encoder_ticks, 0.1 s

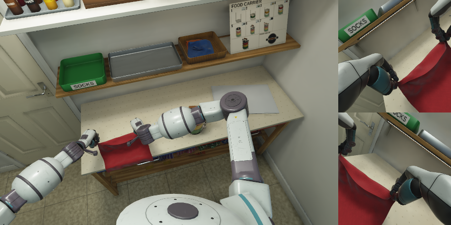R joints 105 25 -111 109 32 -66 95, 692 76 973, 17 3 -99, 97 18 17, 0, tips 21 55 152, 31 64 154, 5 64 155. L joints 95 71 -100 113 41 -37 54, 691 338 971, 17 -3 -99, -96 22 -17, 0, tips 20 -54 150, 30 -70 154, 6 -63 151. Torso joints 531. Base. Camera 46 22 2036, 57 -13 -81, -26 -97 -2
3239,2331,785,3292,2411,1296,3132,0,21,55,152,31,64,154,5,64,155,3133,2861,906,3331,2515,1629,2659,0,20,-54,150,30,-70,154,6,-63,151,531,0,0,2048

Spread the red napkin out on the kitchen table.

3217,2327,782,3280,2383,1300,3139,0,25,78,142,29,50,148,6,55,150,3107,2853,909,3317,2484,1643,2679,0,24,-70,144,29,-54,148,6,-61,151,531,0,0,2048
